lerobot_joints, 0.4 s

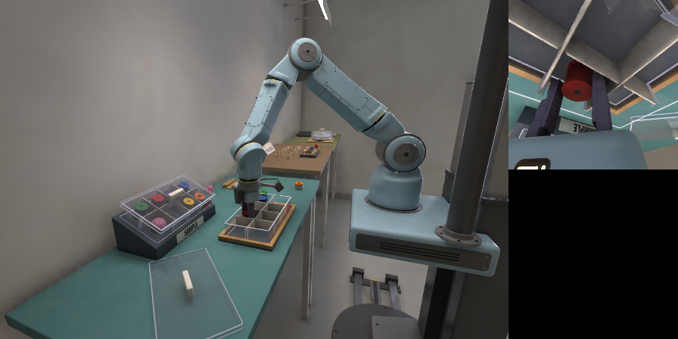R joints -10 43 28 113 -46 38 5, 466 240 40, 0 0 -100, -74 67 0, 36. Torso joints 504. Camera 193 870 375, 36 -89 -27, -93 -37 -3
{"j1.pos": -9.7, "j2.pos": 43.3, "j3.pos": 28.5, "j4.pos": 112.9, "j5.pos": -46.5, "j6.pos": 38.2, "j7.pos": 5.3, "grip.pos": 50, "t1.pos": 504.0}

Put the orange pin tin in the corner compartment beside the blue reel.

{"j1.pos": -9.2, "j2.pos": 42.4, "j3.pos": 29.1, "j4.pos": 113.0, "j5.pos": -46.0, "j6.pos": 39.2, "j7.pos": 4.4, "grip.pos": 48, "t1.pos": 504.0}
